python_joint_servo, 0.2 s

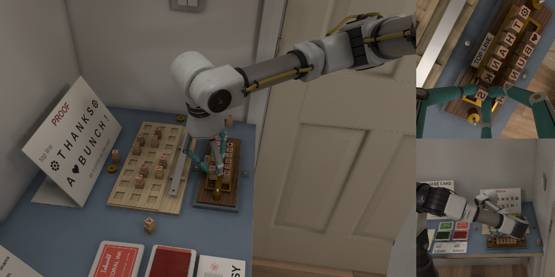R joints 39 55 -66 119 57 -99 -144, 413 -305 64, -12 -18 -97, -91 -36 19, 9, tips 0 -19 199, 6 4 200, -5 4 199. Torso joints 488. Base. Camera 138 265 691, 36 -68 -64, -86 -50 5
arm.servo_j([0.677, 0.959, -1.151, 2.070, 0.992, -1.723, -2.506])
arm.gripper.move(0.009)
arm.move_thumb(0.000, -0.019, 0.199)
arm.move_index(0.006, 0.004, 0.200)
arm.move_middle(-0.005, 0.004, 0.199)
torso.move(0.488)
base.move(0.000, 0.000, 0.000)

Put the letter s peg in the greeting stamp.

arm.servo_j([0.676, 0.955, -1.155, 2.060, 0.985, -1.718, -2.510])
arm.gripper.move(0.000)
arm.move_thumb(0.000, -0.006, 0.195)
arm.move_index(0.000, -0.005, 0.196)
arm.move_middle(0.000, -0.004, 0.196)
